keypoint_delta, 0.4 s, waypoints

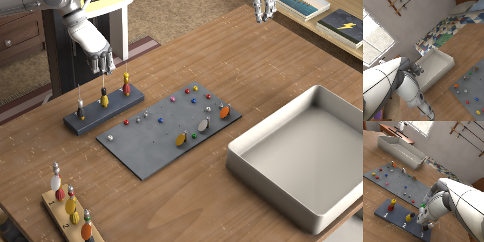R -170 1050 1283, 7 100 3, 67 -3 -74, 2, tips 18 38 122, 19 65 124, 7 47 74, -10 44 66. L 215 880 1364, 0 100 0, -56 0 83, 104, tips 9 10 133, 25 -112 135, 6 -113 135, -11 -113 131. Camera 1203, 3 69 72, 100 -5 0

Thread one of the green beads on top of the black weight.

R501508500502499497496500503t500503499i500497499m500500501r500500500 L500500500500500500500500500
